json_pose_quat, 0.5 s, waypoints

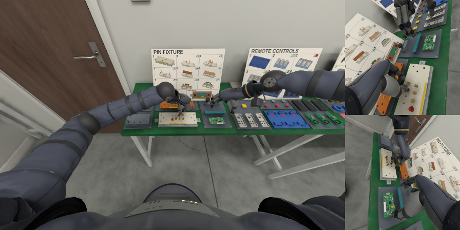R 498 -243 916, 0 0 -100, 56 83 0, 74, tips 15 2 125, 23 91 125, 7 91 125, -10 40 66, -22 39 59. L 530 -57 862, 1 0 -100, -72 70 0, 5, tips 15 -33 124, 16 -61 125, 7 -45 64, -10 -43 57, -22 -41 52. Base. Head 0 52. Camera 125 0 1347, 62 0 -79, 0 -100 0
{"right": {"position": [0.498, -0.243, 0.916], "rotation": [0.000, 0.295, 0.955, 0.001], "gripper": 0.074, "thumb": [0.015, 0.002, 0.125], "index": [0.023, 0.091, 0.125], "middle": [0.007, 0.091, 0.125], "ring": [-0.010, 0.040, 0.066], "little": [-0.022, 0.039, 0.059]}, "left": {"position": [0.530, -0.057, 0.862], "rotation": [0.003, -0.388, 0.922, 0.000], "gripper": 0.005, "thumb": [0.015, -0.033, 0.124], "index": [0.016, -0.061, 0.125], "middle": [0.007, -0.045, 0.064], "ring": [-0.010, -0.043, 0.057], "little": [-0.022, -0.041, 0.052]}, "base": [0.000, 0.000, 0.000], "head": [0.000, 0.908]}

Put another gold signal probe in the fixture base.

{"right": {"position": [0.498, -0.242, 0.916], "thumb": [0.015, 0.002, 0.124], "little": [-0.021, 0.039, 0.059]}, "left": {"position": [0.503, 0.109, 0.880], "rotation": [0.001, -0.388, 0.921, 0.001], "gripper": 0.006, "thumb": [0.015, -0.032, 0.124], "index": [0.015, -0.062, 0.125], "middle": [0.006, -0.044, 0.074], "ring": [-0.010, -0.040, 0.066], "little": [-0.022, -0.040, 0.059]}, "head": [-0.002, 0.908]}
